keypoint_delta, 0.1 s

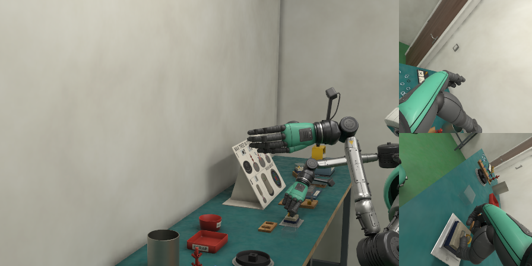R 375 665 2028, -30 95 7, -37 -5 -93, 15, tips 17 25 106, 17 68 108, 7 43 74, -10 40 66, -22 39 59. L 176 228 1425, -79 13 60, 60 -1 80, 96, tips 15 12 123, 21 -106 124, 4 -106 125, -13 -107 122, -28 -104 102. Base. Camera 696, 0 16 99, 100 -1 0

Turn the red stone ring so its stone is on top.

R499499498498501496502501504t500501500i500500500m500500500r500500500l500500500 L499500500 B500500500
